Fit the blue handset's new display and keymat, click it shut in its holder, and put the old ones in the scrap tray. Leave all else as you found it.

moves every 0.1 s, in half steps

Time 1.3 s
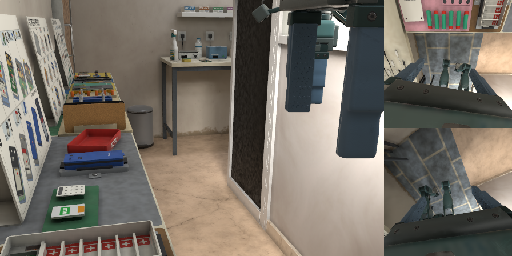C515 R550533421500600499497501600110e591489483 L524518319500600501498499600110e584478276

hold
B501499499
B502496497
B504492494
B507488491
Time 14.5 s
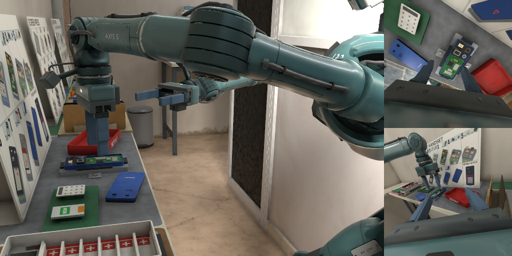C515 R473547485434500425425500566080e568537573 L452560431500600500458500591067e508507379

L473508522500548502500
L484516513500528502500
L493512505500512500500
L498504500500504500500
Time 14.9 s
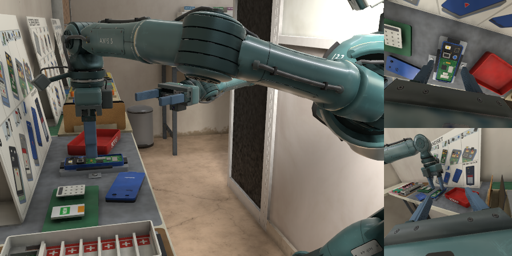C515 R473547485434500425425500566080e568537573 L449562433500600500475500597067e506508384

L500500500
hold
hold
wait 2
L500510500500500500497
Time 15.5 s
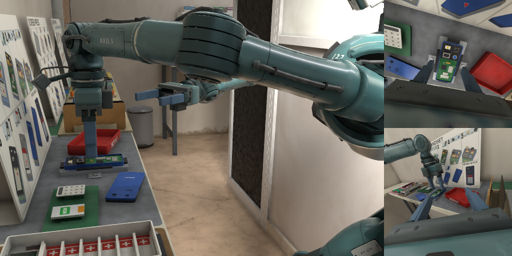C515 R473547485434500425425500566080e568537573 L449562433500600500475500597067e506508384

L500520500
L500526500
L500524500
L500516500
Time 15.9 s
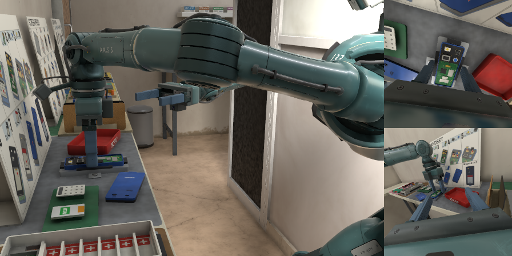C515 R473547485434500425425500566080e568537573 L449567433500600500475500597064e505510383

hold
hold
L500498500500500500474
hold
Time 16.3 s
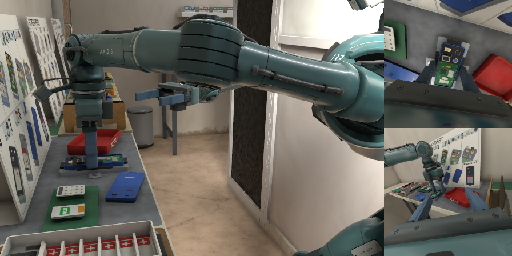C515 R473547485434500425425500566080e568537573 L449567433500600500475500597055e505510383

hold
hold
hold
hold
L500494500
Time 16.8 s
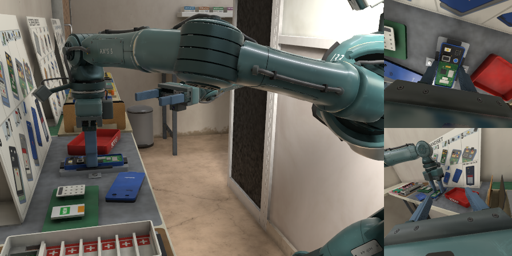C515 R473547485434500425425500566080e568537573 L449567433500600500475500597049e505510383

L500486502
L501472504
L503460510500496500500
L511450535500484500500
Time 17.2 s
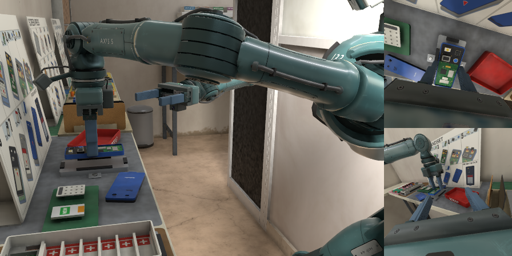C515 R473547485434500425425500566080e568537573 L450561435500600500473500596049e505509384

L520446564500470500500e498466541
L524446581500464500500e496464555
L527452585500462500500e497468559
L527460587500460500500e499474561
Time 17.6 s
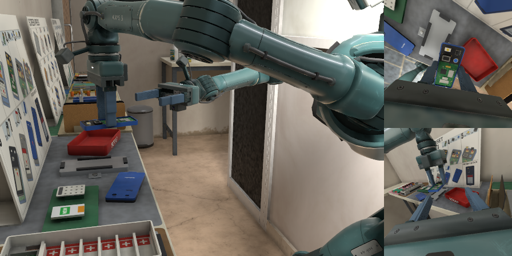C515 R473547485434500425425500566080e568537573 L455550452500600500449500586049e505502394

L527464587500460500500e500478565
L527470585500462502500e502480564
L526476577500464502500e505482560
L519482558500472500500
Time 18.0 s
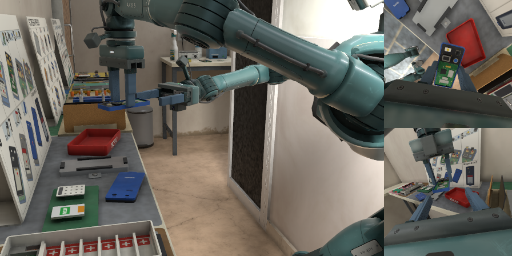C515 R473547485434500425425500566080e568537573 L461544469500600499428500569049e505498408

L512488539502482500500
L505494519
hold
L500500500500500500500
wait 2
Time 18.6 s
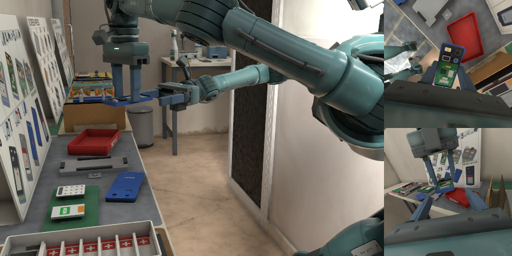C515 R473547485434500425425500566080e568537573 L461543472500600500424500565049e505497412

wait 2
R494500487500498502486
R488498474498496502500
R480498463
R474498461500498500500
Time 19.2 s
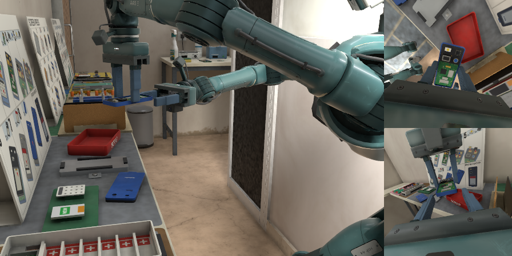C515 R471546480436499423423500564066e564538569 L461543472500600500424500565049e505497412

R474500463
R478500473
R488500486
hold
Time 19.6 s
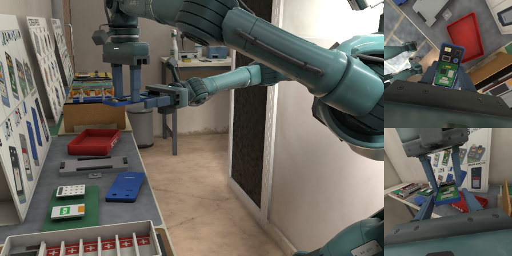C515 R466546474436500423423500564066e559538564 L461543472500600500424500565049e505497412

hold
hold
R500500500500500500471
hold
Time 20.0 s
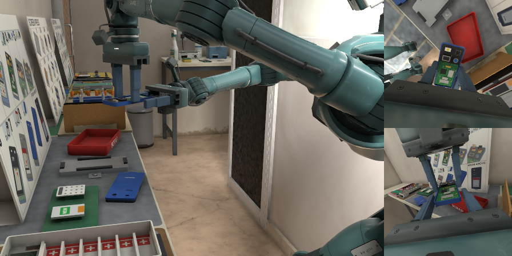C515 R466546474436500423423500564060e559538564 L461543472500600500424500565049e505497412

hold
hold
hold
hold
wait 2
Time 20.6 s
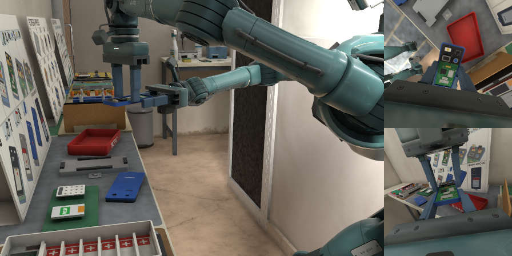C515 R466546474436500423423500564050e559538564 L462543472500600500424500565049e505497412

L500500500500500500510
L500500500500500500509
hold
hold
L500496500
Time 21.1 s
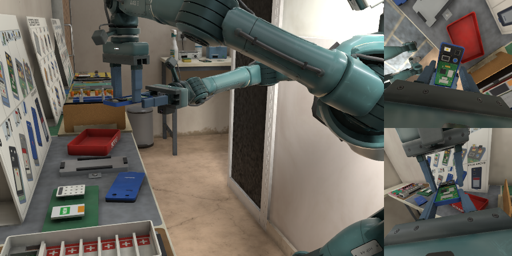C515 R466546474436500423423500564050e559538564 L462543472500600500424500565058e505497412

L500486500
L507480509
L520480525
R500500502 L527486532502500500463
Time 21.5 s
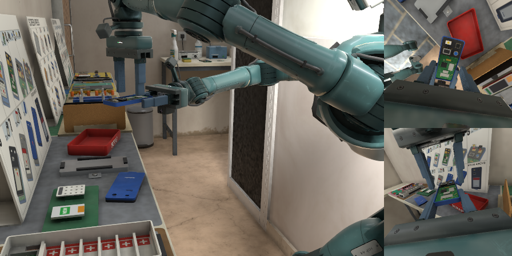C515 R466546474436500423423500564050e559538564 L464540475500600500424500565058e506496413

L524492527
L515498516
hold
hold
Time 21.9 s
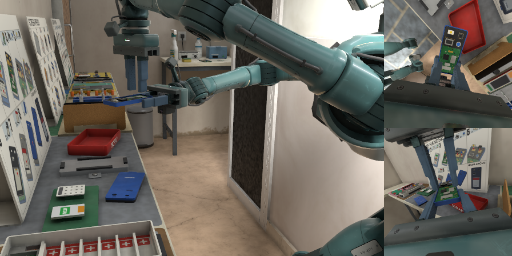C515 R466546474436500423423500564050e559538564 L467539478500600501424500565024e507495415

hold
hold
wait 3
L502508500
L502516500
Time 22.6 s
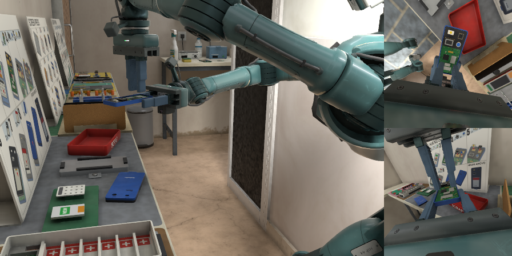C515 R466546474436500423423500564050e559538564 L467540478500600501424500565021e506495415

L502520500
L502518500
hold
L500504500
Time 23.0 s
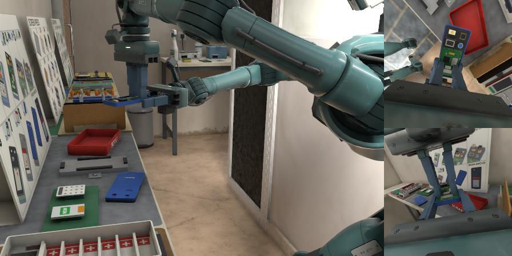C515 R466546474436500423423500564050e559538564 L467543478500600501424500565021e506496414

hold
L500500500500500500479
hold
hold
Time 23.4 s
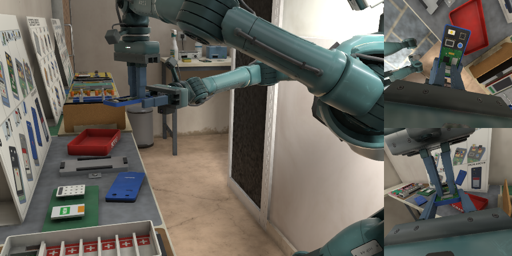C515 R466546474436500423423500564050e559537564 L467543478500600501424499565013e506496414

hold
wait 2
L500492500
L500482500e507486503
L500474500
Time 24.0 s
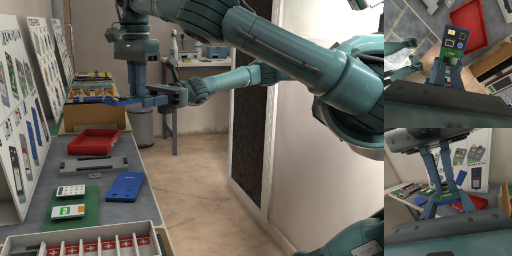C515 R466546474436500423423500564050e559537564 L467541478500600501424500565013e506495414

L501472494
L503482467500490500500
L503492437500480500500
L504500408500470500500
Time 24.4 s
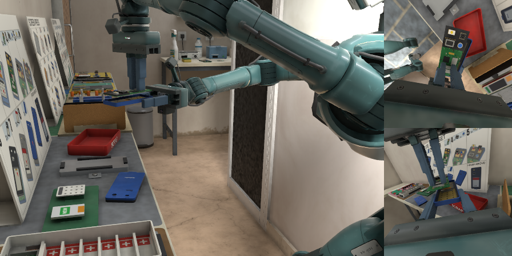C515 R466546474436500423423500564050e559538564 L468537472500600501420499560013e507493408

L507508396500466500500e513496401
L506514392498464500500
L506520392498466498500
L506532394498466498500
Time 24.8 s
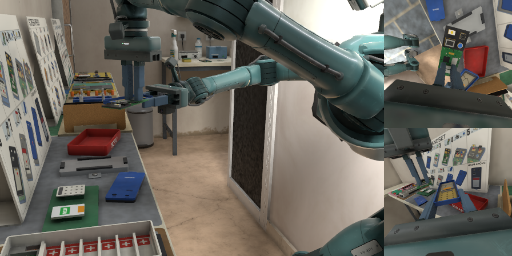C515 R466546474436500423423500564050e559538564 L469540449499600500408499538013e510494387

L507544400500468500500
L506556406500470500500e524530419
L505564410500472500500e527530427
L505568412498472498500e526538433
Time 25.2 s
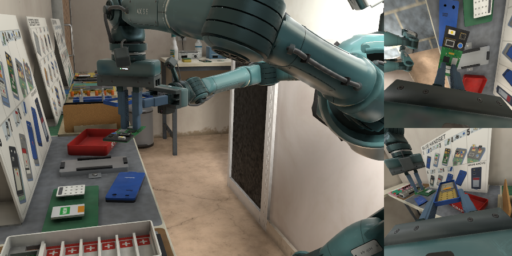C515 R466546474436500423423500564050e559537564 L470551429500600500401499517013e516500369

L506568420498474498500
L504564443500482500500
L501560467500490500500
L500544488
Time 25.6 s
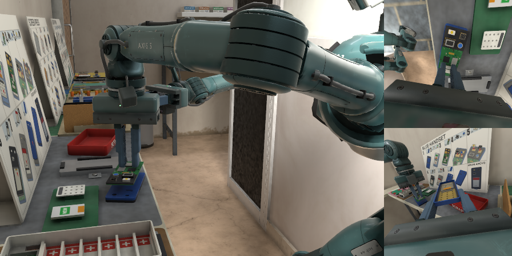C515 R466546474436500423423500564050e559538564 L471565417500600500400500503013e520509360

L500526498
L500510500
hold
hold
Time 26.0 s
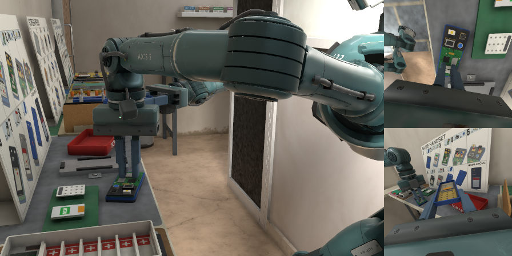C515 R466546474436500423423500564050e559538564 L471568416500600500400500502013e520510360

L500500500500500500511
hold
hold
hold
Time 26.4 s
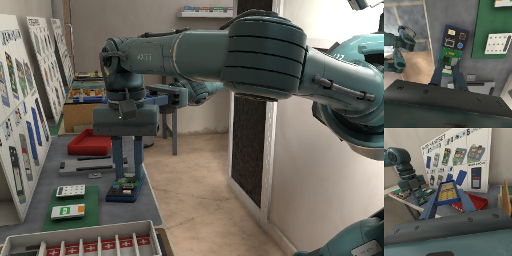C515 R466546474436500423423500564050e559538564 L471568416500600500400500502024e520510359

hold
hold
R493504495495504491500 L500486498500502500500
R484508488491512479500 L497474492500508500500
R475514480484522464500 L488476472500528500500
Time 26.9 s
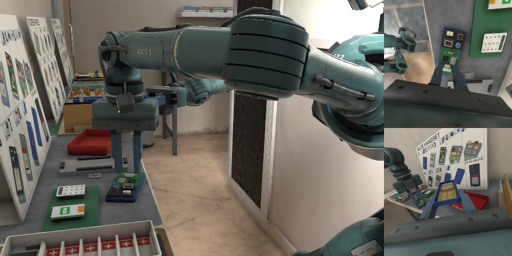C515 R464547473432503427427510568050e559539563 L470565415500600500400500507024e520509359

R466520473476530449500 L476488451500550500522e514504484
R461524469473534441500 L470496438500564500500
R461526469471536440500 L470494434500568500500
R466524475468534438500 L470494434500568498500
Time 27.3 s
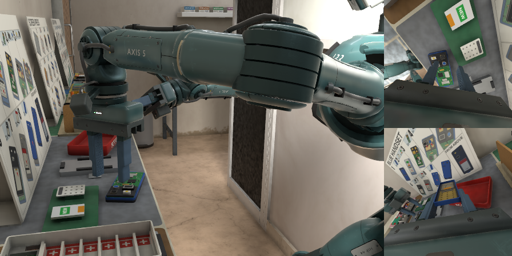C515 R456552466421522442458549576050e553547552 L464564402500600500413500550046e523512356

R470522478463530441500 L470494434500570498500
R478516485455526444500 L470494434500570500500
R485516492450522449500 L470494434498568500500e507502493
R490512498446518451500 L470494436498566500500e504498497
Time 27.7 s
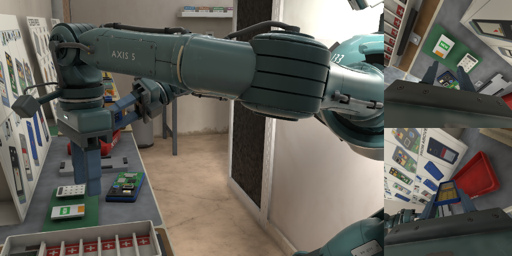C515 R451555464424536446497581558050e549549542 L458562388500600500448500585046e524514354

R490510501444518454500 L473496441500562500500
R492506499445518456500 L481504456500546500500
R494504499447518459500e501524478 L488508475500528500500
R496502499454518466500 L495506491
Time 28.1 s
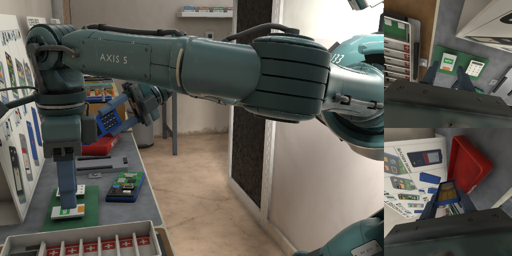C515 R450556464428538441531593522050e549554538 L454563380500600500474500597046e524514353

R496500501463518471500
R498496500468516475500
R498496500470516476500
R498498500475514480500
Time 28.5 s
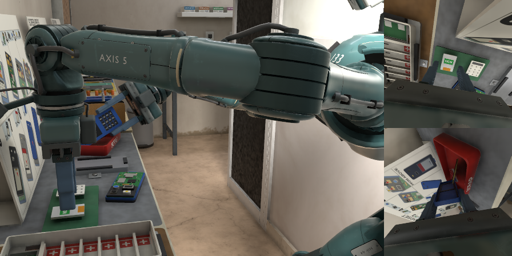C515 R449556464429538441549587496050e549556535 L454563380500600500474500597046e524514353

R500498500479512483500
R500498500
hold
R500498500509496507500
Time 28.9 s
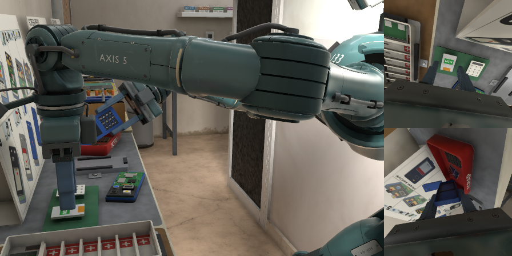C515 R449556464429538441554584489050e549557534 L454563380500600500474500597046e524514353

R502498500521492517500
R504496499539484533500
R506496501555478542500
R507494503566476549500
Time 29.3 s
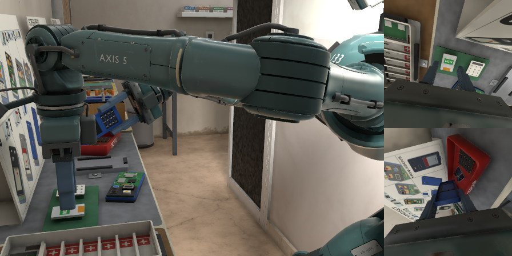C515 R450555464426538444531593522050e549554537 L454563380500600500474500597046e524514353

R508494501568476550500
R508494501569476552500
R509492503565474553500
R513488508561472558500
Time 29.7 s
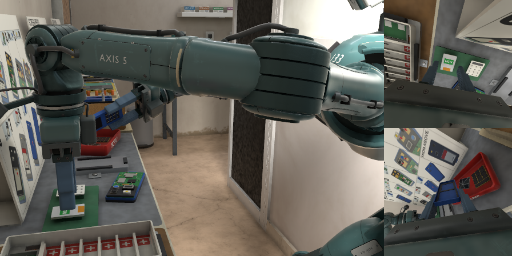C515 R452554464422533448488575565050e549549542 L454563380500600500474500597046e524514353

R522484515556470560500
R532480524546466566500
R539478531539462569500
R544476534535460570500
